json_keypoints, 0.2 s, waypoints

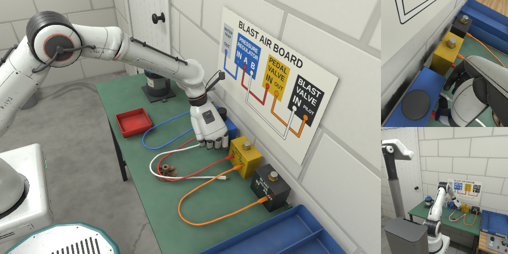R 777 -1 45, 22 26 -94, 2 -97 -26, 8, tips 24 45 155, 25 88 157, 9 62 105, -14 57 94, -30 55 84. Base. Camera 353 -635 796, 33 66 -67, 90 -44 1
{"arm": {"points": [749.9, -31.8, 158.1, 776.5, 12.8, 49.1, 777.2, -14.7, 41.7], "thumb": [23.8, 45.2, 155.0], "index": [24.9, 88.2, 157.2], "middle": [9.0, 61.7, 104.7], "ring": [-13.9, 56.9, 93.8], "little": [-30.0, 54.6, 83.6]}, "base": [0.0, 0.0, 0.000]}

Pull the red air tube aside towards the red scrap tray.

{"arm": {"points": [734.7, -19.9, 172.7, 768.1, 14.8, 61.8, 768.4, -13.4, 56.8], "thumb": [24.0, 45.0, 155.0], "index": [24.9, 87.0, 157.0], "middle": [9.2, 60.9, 104.2], "ring": [-14.0, 56.9, 93.8], "little": [-29.3, 54.5, 83.7]}, "base": [0.2, 0.0, 0.000]}
